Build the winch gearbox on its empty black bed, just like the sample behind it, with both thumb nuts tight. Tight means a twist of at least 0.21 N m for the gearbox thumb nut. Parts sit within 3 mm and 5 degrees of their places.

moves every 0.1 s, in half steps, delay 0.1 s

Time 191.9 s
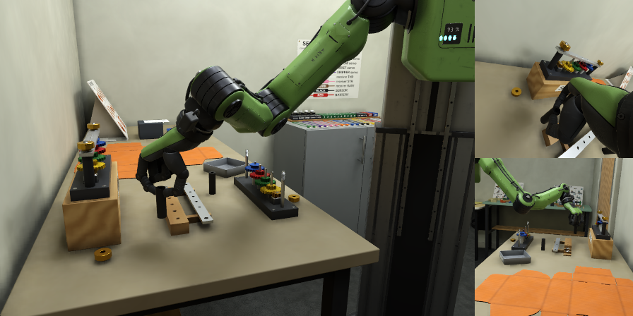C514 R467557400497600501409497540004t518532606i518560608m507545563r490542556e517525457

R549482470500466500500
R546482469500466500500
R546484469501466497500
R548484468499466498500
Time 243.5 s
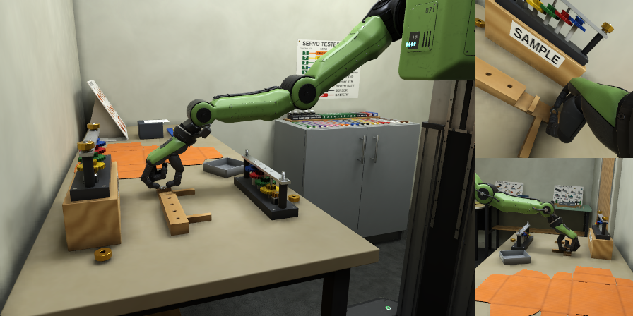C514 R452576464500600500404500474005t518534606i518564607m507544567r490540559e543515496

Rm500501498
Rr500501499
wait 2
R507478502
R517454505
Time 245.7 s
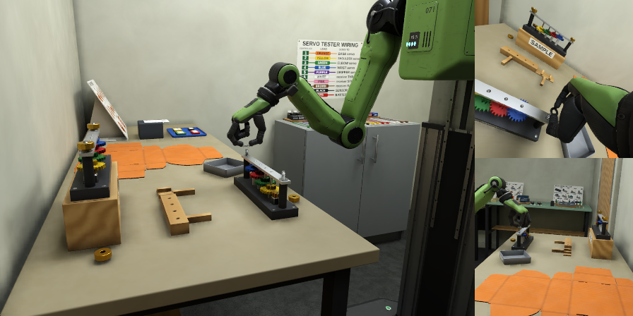C514 R506552484500600500402500480005t517534606i518564607m507545564r490542557e584546516

R503502501
R505504502
R505502502500500500500
hold
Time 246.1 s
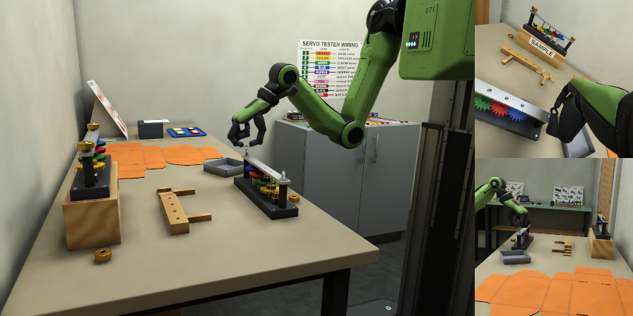C514 R507553484500600500402500480005t517534606i518564607m507545564r490542557e584546516

R500500500
hold
hold
R500504500
R498508501
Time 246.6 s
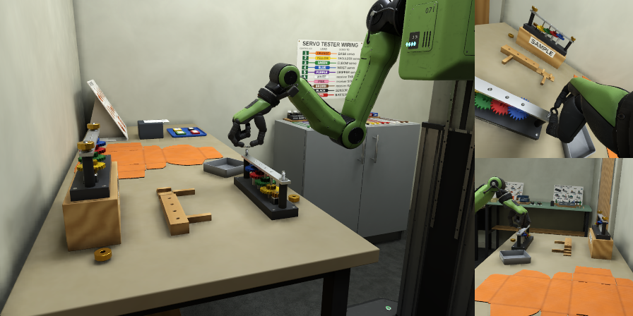C514 R507553484500600500402500480005t517534606i518564607m507545564r490542557e585546516

R498512501
R500512500
R500510500
R500510500
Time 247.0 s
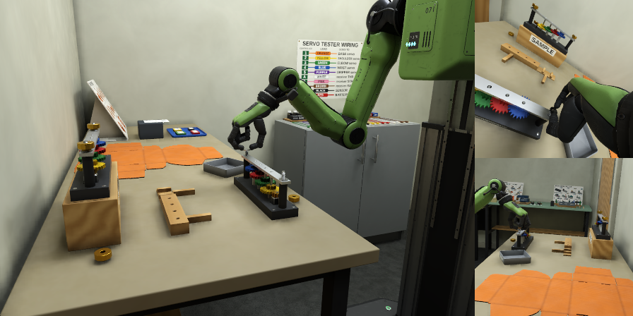C514 R507555484500600500402500480005t517534606i518563607m507545564r490542557e586547516

R500510500
R500512500
R500512500
R500512500
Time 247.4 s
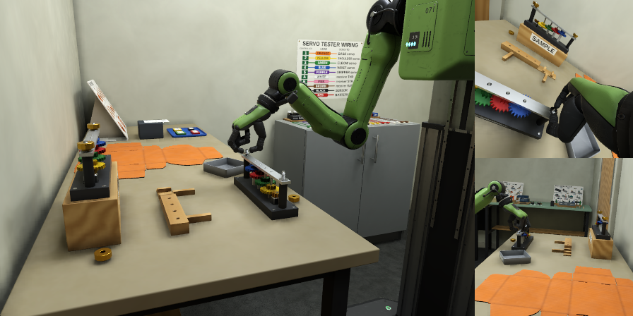C514 R507558485500600500402500480005t517534606i518563607m507545564r490542557e587547517

R499510498
R499508498
R500506500
hold
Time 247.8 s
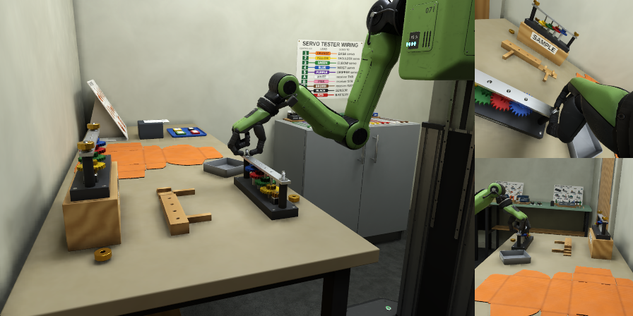C514 R507559484500600500402500480005t517534606i518563606m507545564r490542557e588547517

R500500500
hold
hold
hold
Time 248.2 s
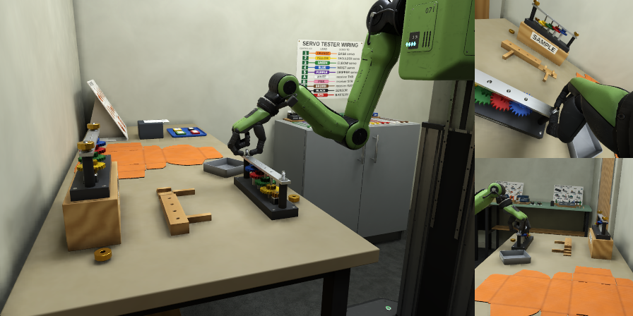C514 R507559484500600500402500480005t517534606i518563606m507545564r490542557e588547517

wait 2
Rt500502499i500499500
Rt500501500
Rt500499500i500501500
Rt500497500i500503500
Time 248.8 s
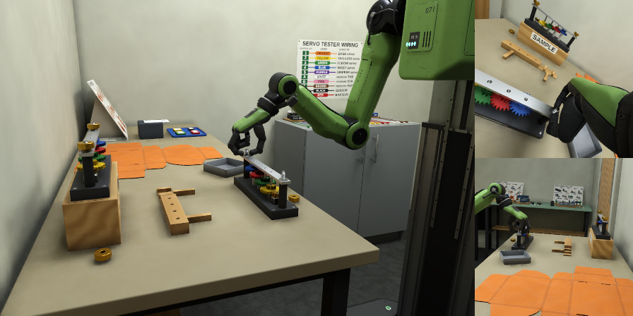C514 R507559484500600500402500480005t517534606i518563607m507545564r490542557e588547517

Rt500496501i500504500
Rt500495501
hold
Rt500496500m500499503r500499503
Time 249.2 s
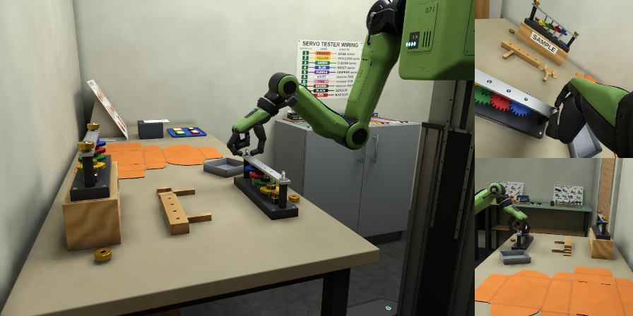C514 R507559484500600500402500480010t517530607i518567607m507545564r490542557e588547517

Rm500500506r500499505
Ri499501501m500500506r500499506
Rt500498500m500500506r500499505
hold
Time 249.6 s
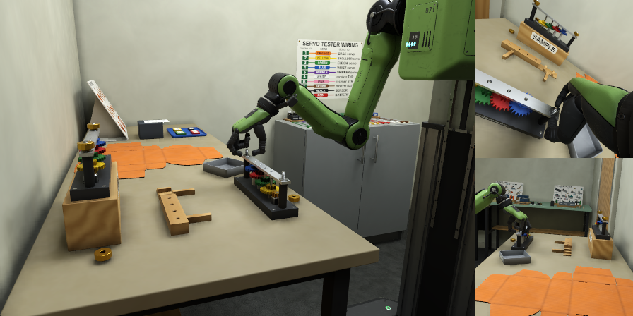C514 R507559484500600500402500480014t517527607i518567607m507544569r490541562e588547517

Rm500499503r500500502
hold
hold
R500486500
R500474500
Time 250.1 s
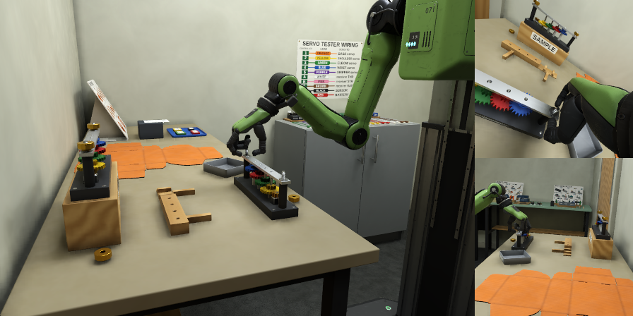C514 R507559484500600500402500480015t517525607i517568608m507543574r490540566e588547517

R500470500
R502474499
R500484500
R500494500
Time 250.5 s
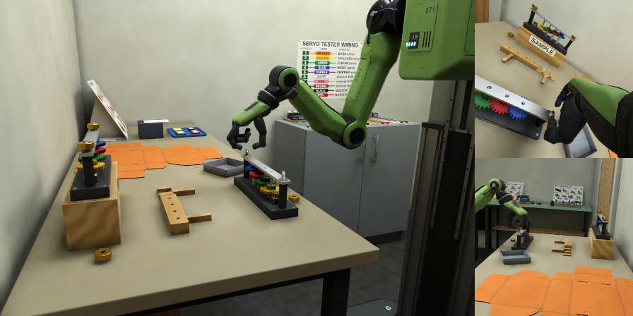C514 R507554484500600500402500480015t517525607i517568608m507543574r490540566e585546516

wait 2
Rt500499501i500502502
Rt500494508i498509510
Rt500481516i498522516
Rt499471515i498529513
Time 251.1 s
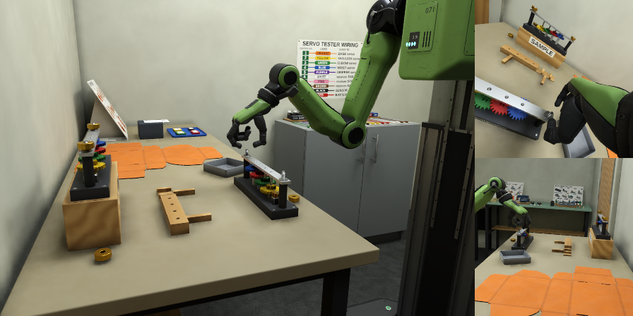C514 R507553484500600500402500480019t517523609i516572612m507543574r490540566e585546516

Rt498471507i500523505
Rt499482501i501512500
Rt499492499i501506499
Rt499497499
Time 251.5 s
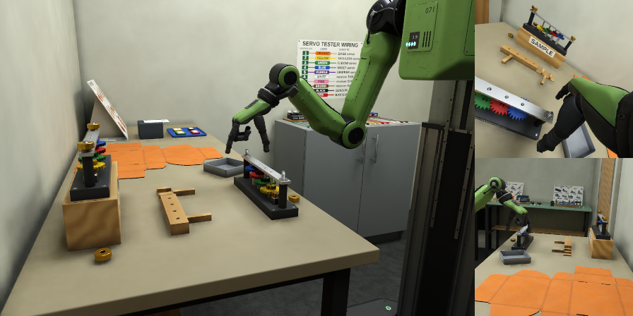C514 R507553484500600500402500480067t516491624i515603624m507543574r490540566e585546516

hold
R492490494t500509501i500492501
R476472487t500517501i500489501
R455466475500496500500i500488501
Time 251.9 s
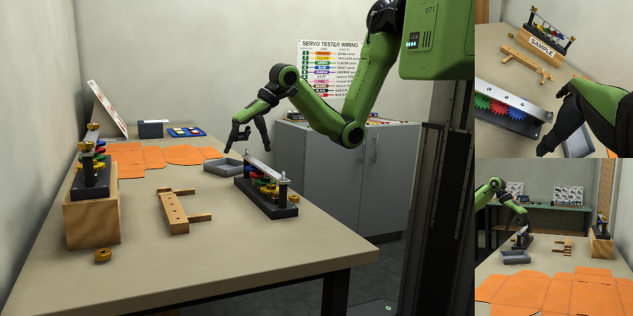C514 R506553484500600500402500480068t515490623i515603625m507543574r490540566e584546516

R432472464500494500500t500512500i500487500
R427484460500492500500t500514500i500486500
R434492464500492500500t500515500i500488500
R457498475t500512500i500487500
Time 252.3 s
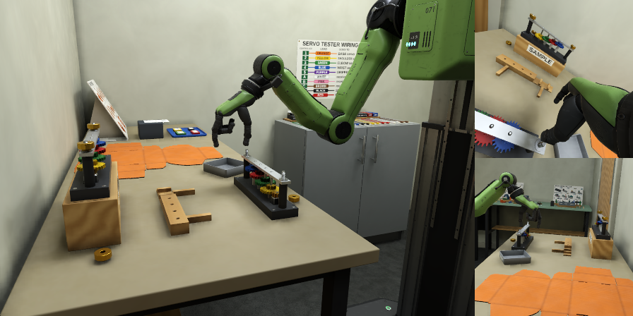C514 R494547478500600500403500477039t515509624i515585625m507543574r490540566e571541508

R482498490t500502500i500496500
Rt500499500i500498500
Rt500502500i500497500
Rt500502500i500495500
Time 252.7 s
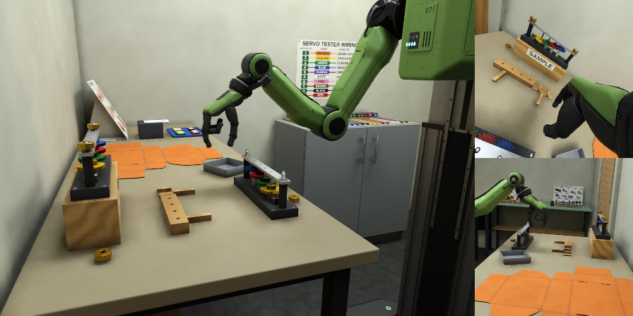C514 R488547474500600500403500475026t515518624i515576625m507543574r490540566e567538505

Rt500503500i500497500 B501500502
Rt500504499i500496499 B508500512
Rt500501500i500501500 B520500529
R496502495 B532501547
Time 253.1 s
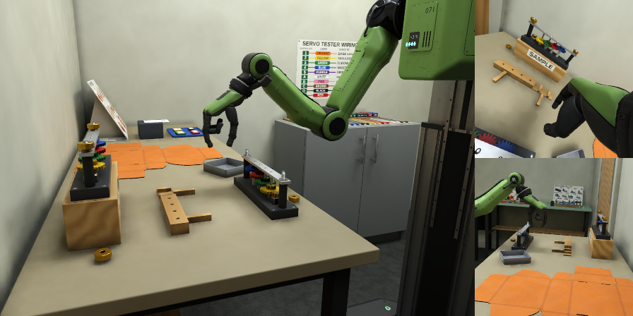C514 R488546473500600500404500474020t515522624i515571625m507543574r490540566e566538504

R491506493 B540502559
R494504494 B544503565
B545503566
B542502560
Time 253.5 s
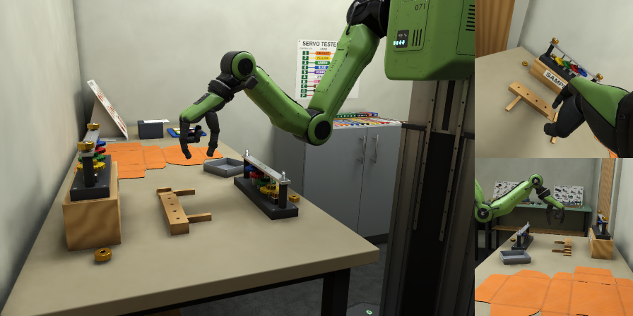C514 R476547441500600500409500458021t515521624i515573625m507543574r490540566e549538485

B535502549
B524501535
R503498503 B511500517
hold
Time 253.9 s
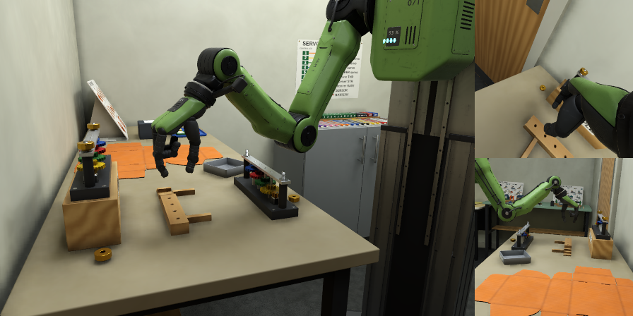C514 R471547410501600500416501445021t515521624i515573625m507543574r490540566e536538465

hold
hold
hold
R499502498
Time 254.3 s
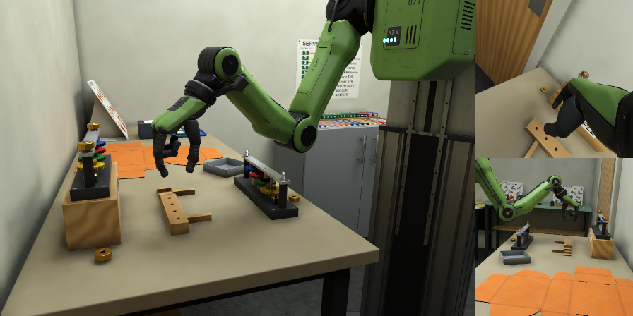C514 R471546410500600500417500445021t515521624i515573625m507543574r490540566e536538465

hold
hold
hold
hold
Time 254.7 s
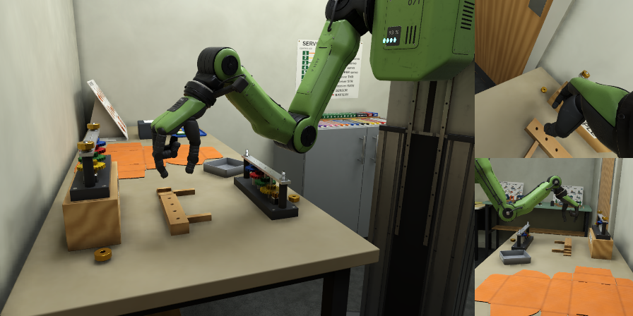C514 R471547410500600500417500445021t515521624i515573625m507543574r490540566e536538465

R512504479500490500500
R521508457500482500500
R512520432500478500500
R493532418500478500500
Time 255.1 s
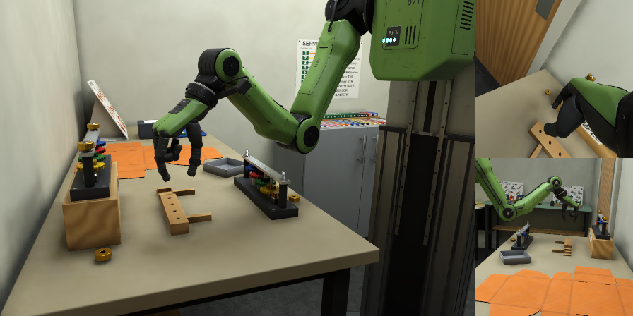C514 R473548406500600500420500439021t515521624i515573625m507543574r490540566e538538462

R470544415500484500500
R454548423500492500500
R439548434
R428546445499504503500
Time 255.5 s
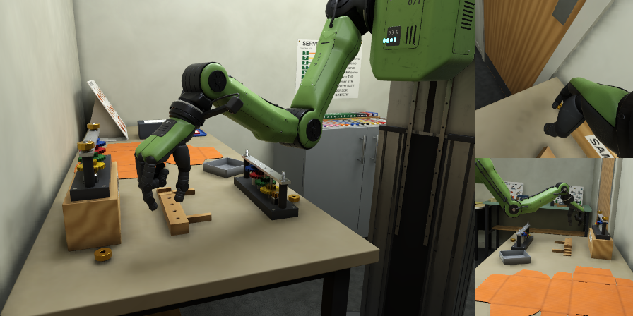C514 R468556389501600501428501431021t515521624i515573625m507543574r490540566e535533452

R420542464499510503500
R416538485499514503500
R426524507499514503500
R444512522499514503500
